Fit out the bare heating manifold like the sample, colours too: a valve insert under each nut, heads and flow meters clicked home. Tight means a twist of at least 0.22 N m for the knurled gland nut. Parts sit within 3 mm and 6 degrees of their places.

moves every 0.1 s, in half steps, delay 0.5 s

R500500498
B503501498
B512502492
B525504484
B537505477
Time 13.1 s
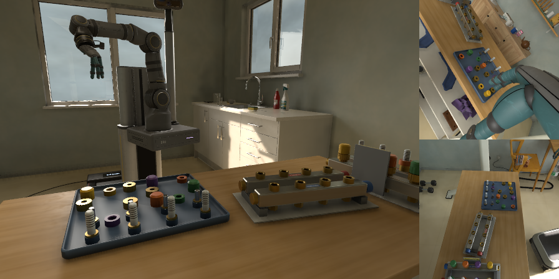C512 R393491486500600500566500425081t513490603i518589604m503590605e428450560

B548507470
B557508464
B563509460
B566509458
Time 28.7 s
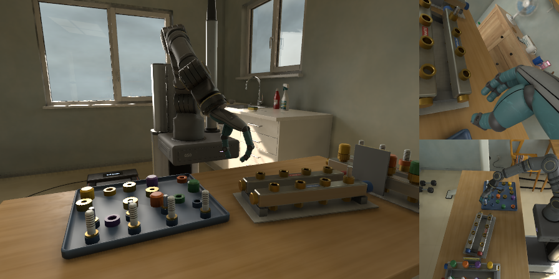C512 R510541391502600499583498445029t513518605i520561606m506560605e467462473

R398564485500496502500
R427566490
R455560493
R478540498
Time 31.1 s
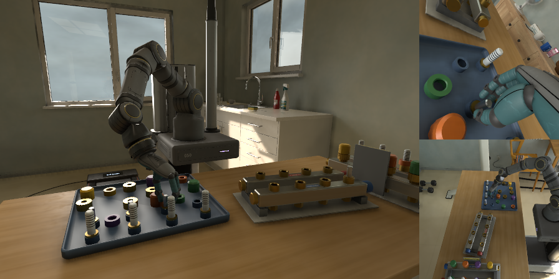C512 R474566387500600500585500448015t513525605i520553606m506553606e450477463

R502462500t501510497i498498498m499497498
R502428500t501511497
R500430500i499497499m500496499
R500454500t501507497i499495498
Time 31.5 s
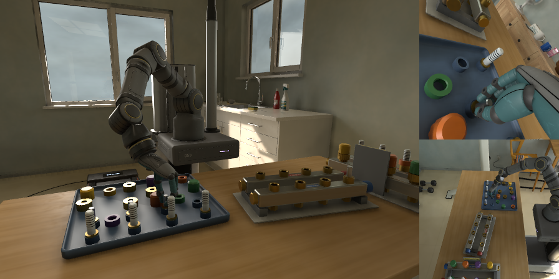C512 R474566387500600500585500448006t513528605i521546606m506548606e450477463

Rt501508497i499494498m500495497
Rt501509497m500494497
Rt501511497i499494498
hold
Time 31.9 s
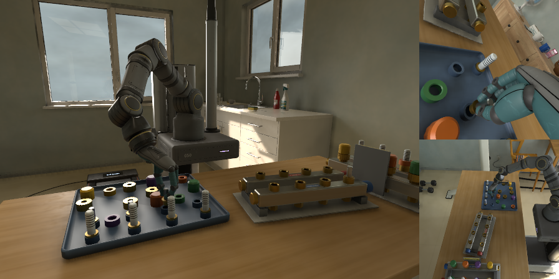C512 R474558387500600500585500448004t513531604i520547606m505548606e452473466

R514494501
R541484504
R575472508
R604468511
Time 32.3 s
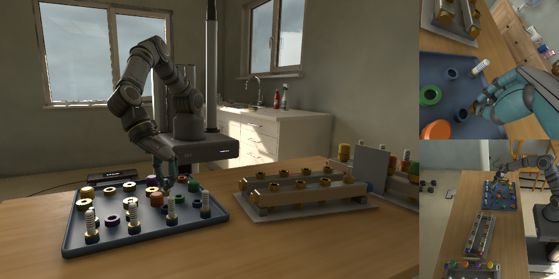C512 R474556387500600500585500448004t513530604i520547605m505547605e452472466

R624468515
R634472516500502500500
R638474516
R638478516
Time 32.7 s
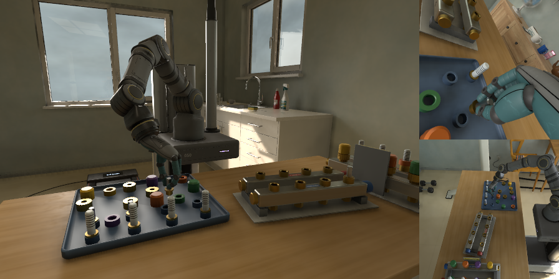C512 R479554387500600500585500448004t513531605i521546605m506548605e454471467

R638482516
R638484516
R640486515500502500500
R640486515
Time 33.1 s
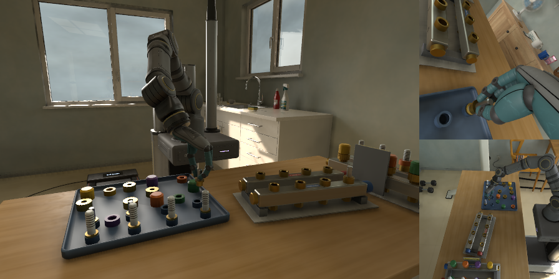C512 R499550389500600500585500447004t513531605i521546605m506548605e463466469

R640488515
R639490518
R639494518500502498500
R638496516
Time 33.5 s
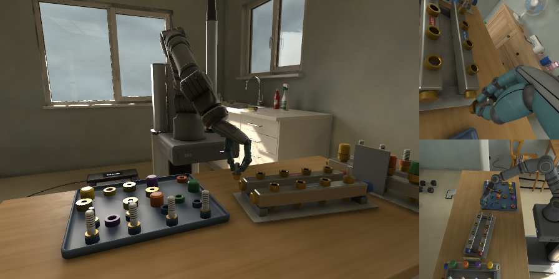C512 R522547392500600501585501447004t513531605i521546605m506548605e472465468

R636498516
R630502514
R612508514
R585514509498502500500
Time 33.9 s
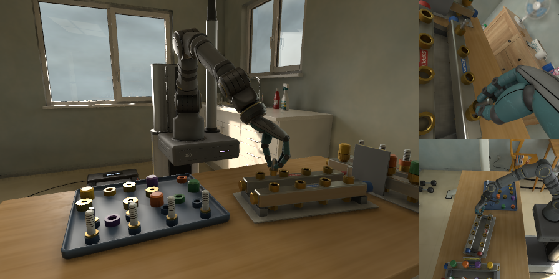C512 R541546394499600501584501446004t513531605i521546605m506548605e481466467

R555514506
hold
R510504501
hold
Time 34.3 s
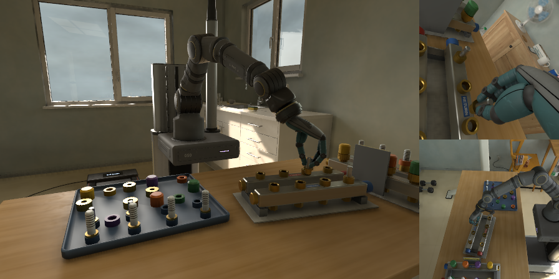C512 R563546397500600501584501446004t513531605i521546605m506548605e493470466

hold
hold
hold
R498498500
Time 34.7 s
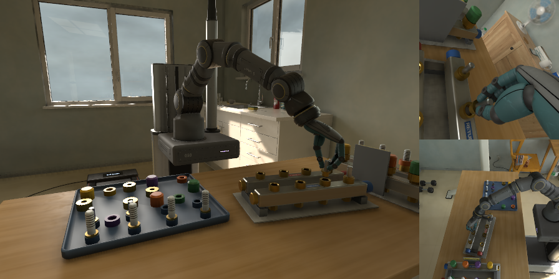C512 R573548398500600500583500445004t513531605i521546605m506548605e501474466

R496498500
hold
hold
hold
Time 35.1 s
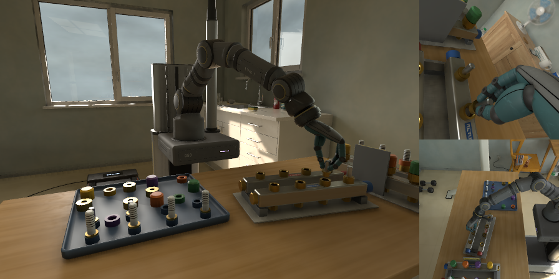C512 R573548398500600500584500445004t513531605i521546605m506548605e501474466

R496502500494500497500
R496508502489500495500
R494516503489500495500
R496520502
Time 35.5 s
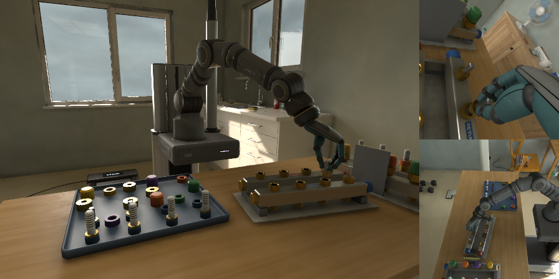C512 R572548398500600500584500445004t513531605i521546605m506548605e501474466

R498522500
R500520500
R498516500
hold
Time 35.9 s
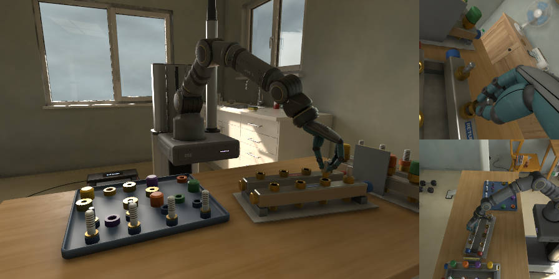C512 R572549398501600497584497445004t513531605i521546605m506548605e500473466

hold
hold
R498498500t501508497i498496498m500496498
R498496500t500503499i499499499m500498499
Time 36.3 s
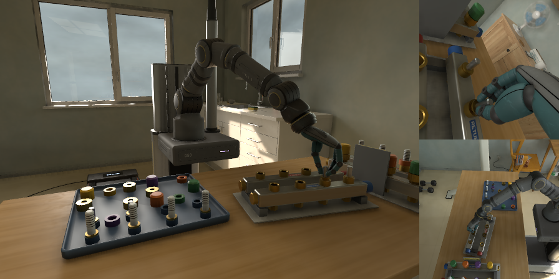C512 R572552398502600495583495445004t513531605i521546605m506548605e500473466

Rt500499500i500501500m500501500
R498492500t500499500m500501500
R500468500t500498500i500502500m500502500
R496440498t500498500i500502500m500502500
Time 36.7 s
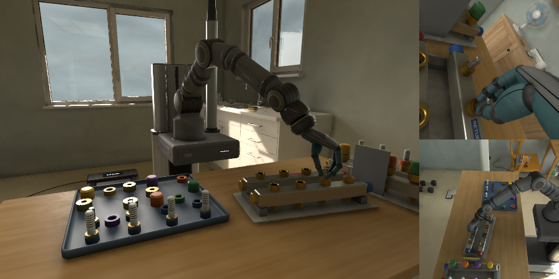C512 R572553398502600495583495445004t513531604i521546605m506548605e500474465

R473422495t500494500i500507500m500506500
R443422490t500490500i500511500m500510500
R406442484
R379462479502500500500
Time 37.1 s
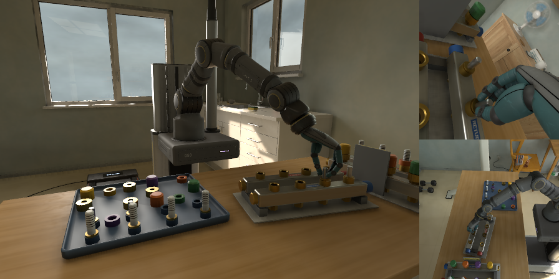C512 R572552398502600495584495445007t513529605i521548605m506550606e500473465

R365480478
R359490477i499501500e431476511
R359496477502500502500
R359500477
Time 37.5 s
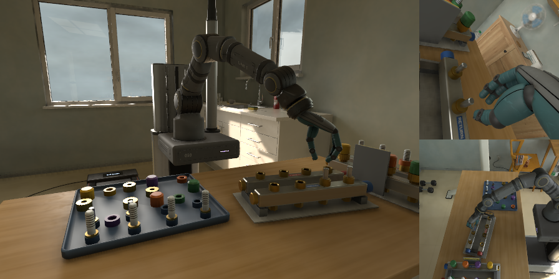C512 R567541397502600495583495445022t512522605i521556605m506557606e497469468

R359502475
R357506475504500502500
R357508475
R359510475
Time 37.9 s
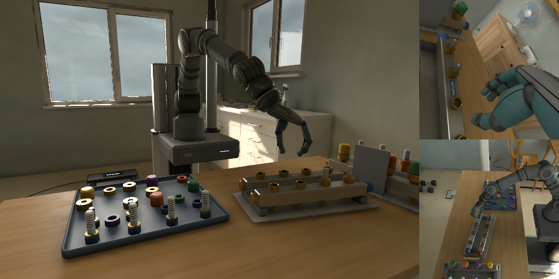C512 R546537394502600495583495445029t512518605i520560605m506560606e485464470

R359512477502502502500
R359514477
R359518477502502502500
R361520476
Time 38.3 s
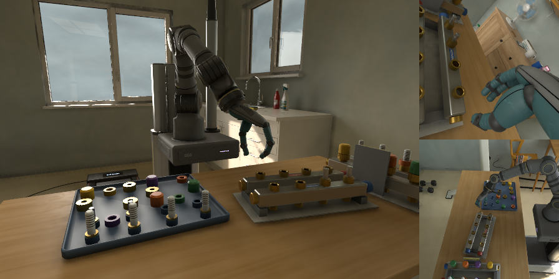C512 R523538390502600497583497445029t512518605i520560605m506560606e476462472

R361526476
R361530476502500502500
R363536476
R367544478
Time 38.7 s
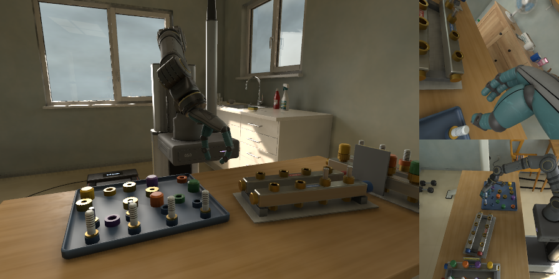C512 R498540386501600498583498444029t512518605i520560605m506560606e465464470

R379556479502502500500
R396566483
R426566488
R455560493500500502500
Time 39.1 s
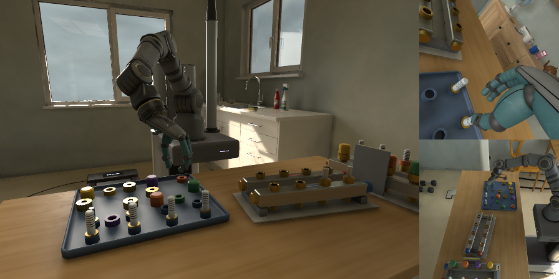C512 R478544382501600499583499444029t512518605i520560605m506560606e459468468

R477540496500500502500
hold
R498506498
hold
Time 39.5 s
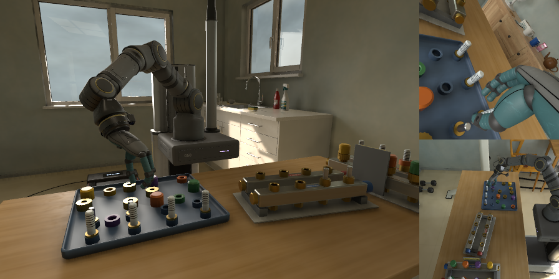C512 R458555379501600500583499444029t512518605i520560605m506560606e449479462

hold
hold
hold
hold
